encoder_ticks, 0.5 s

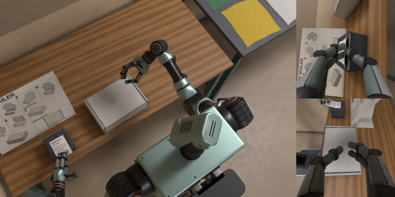R joints 23 2 86 51 -100 10, 545 -78 1037, 5 74 -67, 100 1 9, 10, tips 0 -14 146, 12 13 146, -12 13 146. L joints -25 39 81 139 -39 -103, 423 362 893, 77 -54 -35, -41 1 -91, 0, tips 0 5 145, 12 -7 147, -12 -8 146. Torso joints 851. Base. Camera -25 294 2476, 27 -26 -93, -57 -82 6
2313,2075,3027,2632,911,2166,10,0,-14,146,12,13,146,-12,13,146,1761,2490,2970,3629,1604,872,0,0,5,145,12,-7,147,-12,-8,146,851,0,0,2048

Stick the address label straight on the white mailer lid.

2313,2074,3027,2632,911,2166,10,0,-14,145,12,13,146,-12,13,147,1751,2504,2993,3625,1620,896,0,0,-7,139,12,2,143,-12,1,143,851,0,0,2048
